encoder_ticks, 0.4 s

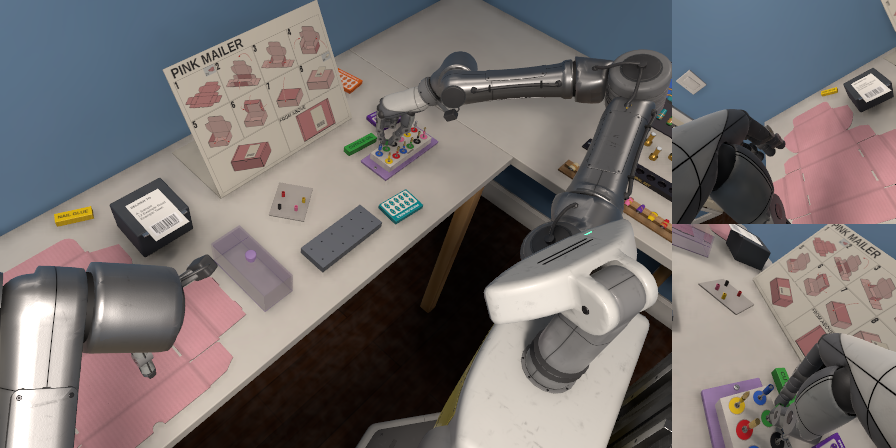R joints 58 107 -72 116 109 -30 -13, 544 -505 56, 7 3 -100, 87 48 7, 0, tips 17 43 134, 17 60 135, 7 49 68, -11 46 60. L joints 98 88 -55 109 -86 91 -134, 508 282 335, 0 0 -100, -100 0 0, 104, tips 9 10 133, 25 -112 135, 6 -113 135, -11 -113 131. Torso joints 519. Camera 143 417 977, 30 -54 -78, -82 -56 7
2713,3269,1233,3363,3294,1702,1896,0,17,43,134,17,60,135,7,49,68,-11,46,60,3161,3050,1420,3287,1068,3080,522,104,9,10,133,25,-112,135,6,-113,135,-11,-113,131,519

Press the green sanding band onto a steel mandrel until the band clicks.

2710,3266,1231,3364,3289,1704,1899,0,17,42,134,17,61,135,7,49,68,-11,46,60,3162,3049,1420,3285,1068,3080,522,104,9,10,133,25,-112,135,6,-113,135,-11,-113,131,518
